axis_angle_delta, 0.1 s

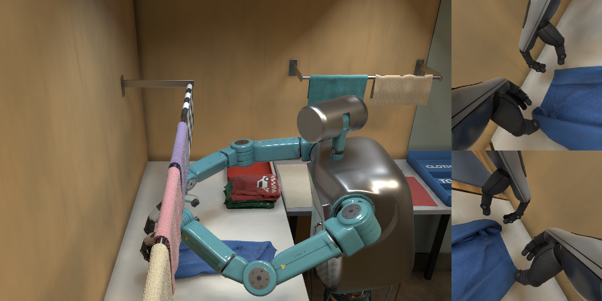R 692 -13 72, 0 0 -100, 88 48 0, 34, tips 15 22 124, 21 71 126, 4 71 125. L 682 115 72, -1 0 -100, -90 44 1, 34, tips 15 -22 124, 21 -71 126, 4 -71 125. Base. Camera 453 1142 986, 1 -89 -45, -100 -1 0

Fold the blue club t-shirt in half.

right position: 0.1 0.0 -0.2; rotation: -0.02 -0.04 -1.00 0.3; gripper: 3.4; thumb: 0.0 0.0 0.0; index: 0.0 0.0 0.0; middle: 0.0 0.0 0.0
left position: 0.1 -0.1 -0.2; rotation: -0.19 -0.19 -0.96 0.1; gripper: 3.3; thumb: 0.0 0.0 0.0; index: 0.1 0.0 0.0; middle: 0.0 0.1 -0.1
base: 0.0 0.0 0.0
